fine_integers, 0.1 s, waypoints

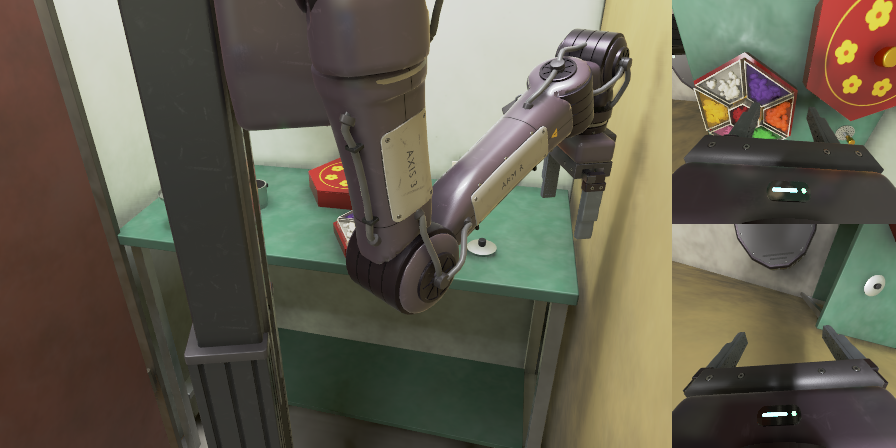R 375 24 249, 0 0 -100, 0 100 0, 110. L 140 464 99, 0 0 -100, 34 94 0, 68. Base. Camera 37 -652 642, 2 87 -50, 100 -5 -5
37474,2409,24872,2,-31396,27,11000,13971,46389,9945,-5378,-30949,13,6810,0,0,0

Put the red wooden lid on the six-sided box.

37534,2345,24833,1,-31404,14,11000,11957,56350,10504,-5506,-30930,2,6810,-44,18,6
